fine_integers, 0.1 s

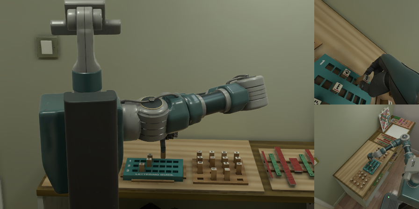R 510 -289 87, 0 0 -100, 97 -23 0, 5, tips 15 31 124, 16 59 125, 7 45 63, -10 42 56, -22 42 51. Base. Camera -1240 45 830, 94 -17 -31, -17 -98 0
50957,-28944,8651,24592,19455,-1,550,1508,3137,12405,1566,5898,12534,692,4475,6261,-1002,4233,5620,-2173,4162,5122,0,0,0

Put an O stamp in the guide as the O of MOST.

50946,-28854,6676,24590,19449,24,0,1660,4627,11916,1771,4476,12031,689,4474,6248,-1049,4185,5668,-2108,4080,5189,4,10,0
